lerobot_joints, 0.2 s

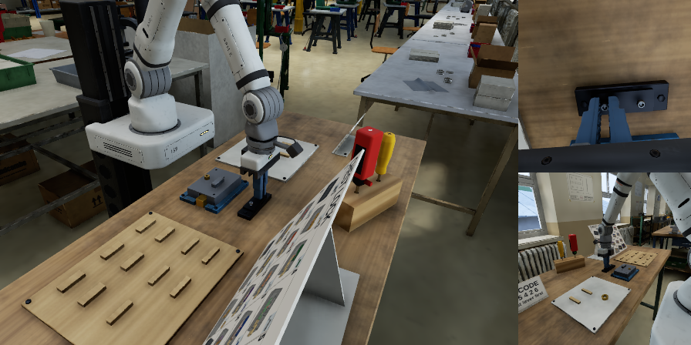R joints 16 32 113 0 35 -16, 528 -131 25, 0 0 -100, -1 -100 0, 8. Torso joints 508. Base. Camera 843 -729 490, -40 75 -52, 87 48 2
{"j1.pos": 15.7, "j2.pos": 31.8, "j3.pos": 113.2, "j4.pos": 0.2, "j5.pos": 35.0, "j6.pos": -15.5, "grip.pos": 8, "t1.pos": 508.1, "forward.pos": 0.0, "left.pos": 0.0, "turn_left.pos": 0.0}

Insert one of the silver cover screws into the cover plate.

{"j1.pos": 15.8, "j2.pos": 29.7, "j3.pos": 113.2, "j4.pos": 0.1, "j5.pos": 37.1, "j6.pos": -15.5, "grip.pos": 6, "t1.pos": 508.1, "forward.pos": 0.0, "left.pos": 0.0, "turn_left.pos": 0.0}
